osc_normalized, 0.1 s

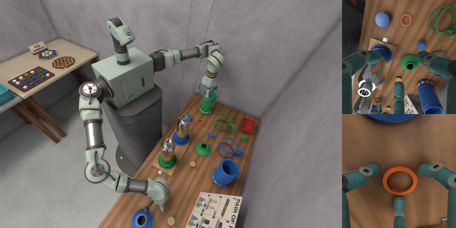R 552 -240 14, 0 0 -100, -88 47 0, 67, tips 0 -41 146, 36 21 146, -35 21 146. L 370 329 344, 0 -1 -100, 42 91 -1, 61, tips 0 39 147, 34 -19 147, -34 -19 147. Base. Camera 698 -355 1025, -42 47 -78, 71 70 4

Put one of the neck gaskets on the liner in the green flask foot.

[0.000, 0.000, 0.006, 0.000, 0.000, 0.000, 0.19, 0.000, 0.000, 0.000, 0.000, 0.000, 0.000, 0.000, 0.000, 0.000, 0.000, 0.000, 0.000, 0.000, 0.000, 0.000, 0.13, 0.000, 0.000, 0.000, 0.000, 0.000, 0.000, 0.000, 0.000, 0.000, 0.000, 0.000, 0.000]
